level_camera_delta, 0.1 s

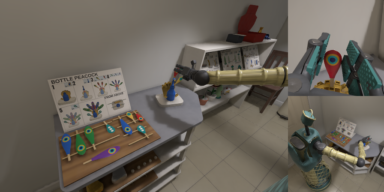R 267 339 900, -33 15 93, 85 47 22, 34. Base. Camera 1376, 2 54 84, 100 -4 0

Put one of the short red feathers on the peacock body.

R499503500500501500491 B500500500
